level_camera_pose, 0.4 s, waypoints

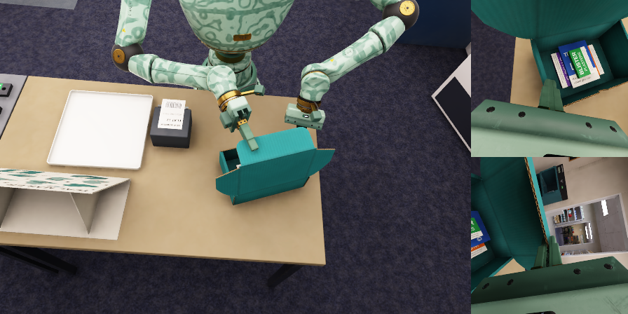R 94 754 429, 43 19 -88, 6 -98 -18, 2. L 247 894 519, -12 83 -54, -98 0 22, 0. Base. Camera 1745, 6 88 46, 100 -6 0
R523688357543519412506402482002 L562724380488583446402500522000 B500500500

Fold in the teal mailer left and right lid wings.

R523688358545521413506402480040 L562727381489585448402500522000
